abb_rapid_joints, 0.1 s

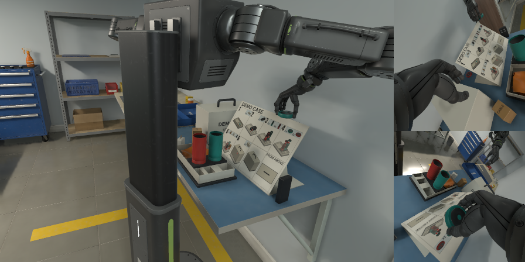R joints 73 69 -90 123 100 -53 -47, 374 -175 1104, 2 -4 -100, -4 100 -4, 51, tips 13 7 105, 18 70 105, 3 72 105, -11 66 102, -23 66 92. L joints 72 97 -94 118 -52 36 114, 382 328 1122, 11 -17 -98, -53 82 -20, 27, tips 13 -19 104, 20 -59 106, 5 -59 105, -8 -34 55, -18 -33 50. Torso joints 921. Base. Camera -456 -608 1357, 62 70 -36, 75 -66 3
T_ROB_R: MoveAbsJ [72.7,68.8,-89.6,123.4,100.2,-53.3,-46.7], vmax, fine, tool0;
T_ROB_R: g_MoveTo 51.5;
T_ROB_R: Set_thumb [13.4,6.8,104.8];
T_ROB_R: Set_index [18.3,70.3,105.5];
T_ROB_R: Set_middle [3.5,71.6,105.5];
T_ROB_R: Set_ring [-10.6,66.0,102.3];
T_ROB_R: Set_little [-22.9,66.3,91.9];
T_ROB_L: MoveAbsJ [71.6,97.5,-93.7,118.0,-51.7,36.5,114.3], vmax, fine, tool0;
T_ROB_L: g_MoveTo 27.1;
T_ROB_L: Set_thumb [12.8,-19.2,104.0];
T_ROB_L: Set_index [20.3,-59.1,105.6];
T_ROB_L: Set_middle [5.0,-58.8,105.3];
T_ROB_L: Set_ring [-8.5,-33.7,55.2];
T_ROB_L: Set_little [-18.2,-32.8,50.1];
Set_torso [920.9];
Set_base [0.0,0.0,0.0];

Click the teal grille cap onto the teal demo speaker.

T_ROB_R: MoveAbsJ [65.3,66.3,-93.9,126.9,87.3,-43.2,-38.7], vmax, fine, tool0;
T_ROB_R: g_MoveTo 36.9;
T_ROB_R: Set_thumb [15.2,49.0,91.9];
T_ROB_R: Set_index [17.1,44.3,100.3];
T_ROB_R: Set_middle [4.0,56.7,102.4];
T_ROB_R: Set_ring [-9.9,61.1,101.4];
T_ROB_R: Set_little [-22.8,66.9,92.1];
T_ROB_L: g_MoveTo 27.4;
T_ROB_L: Set_thumb [13.0,-19.1,104.0];
T_ROB_L: Set_middle [4.9,-58.8,105.3];
T_ROB_L: Set_ring [-8.5,-33.7,55.3];
T_ROB_L: Set_little [-18.0,-32.8,49.4];
Set_base [-0.2,0.3,0.0];
